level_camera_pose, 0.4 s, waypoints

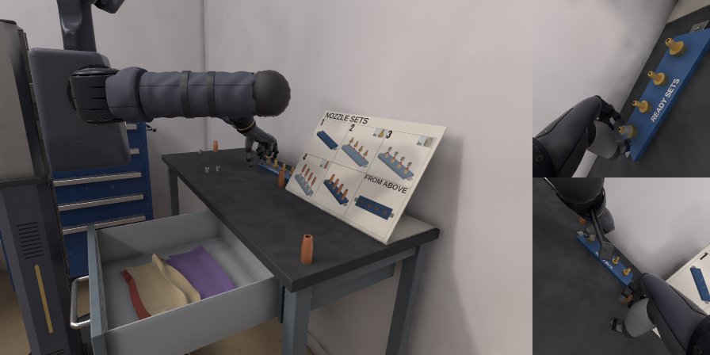R -23 259 1011, 0 100 0, 76 0 65, 17, tips 15 24 124, 15 69 125, 6 44 74, -10 41 66, -21 39 60. L 18 305 1262, 6 92 40, -96 15 -22, 15, tips 14 -26 124, 15 -68 125, 7 -44 72, -10 -41 62, -22 -40 56. Base. Camera 1147, 1 30 96, 100 -3 0
R494565503500600500576500565017t500500500i500500500m500500500r500500500l500500500 L505576566506592540404515478015t500500500i500500500m500500500r500500500l500500500 B500500500

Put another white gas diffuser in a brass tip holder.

R494565503500600500576500565018t499500500i499501500r500499500 Lm500500502r500501503l501500503
